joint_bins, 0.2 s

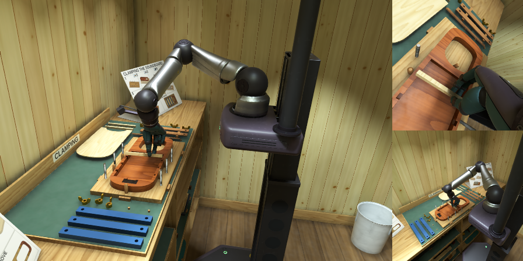R joints 36 80 73 115 90 -92 -12, 417 64 84, -5 27 -96, -3 -96 -27, 5, tips 15 36 123, 24 56 125, 6 56 125, -10 42 56, -22 42 51. Torso joints 840. Base. Camera 125 1067 647, 11 -91 -41, -99 -14 5

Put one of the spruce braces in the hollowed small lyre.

128 129 126 128 125 129 127 0 128 128 128 128 128 128 128 128 128 128 128 128 128 128 128 128 128 128 128
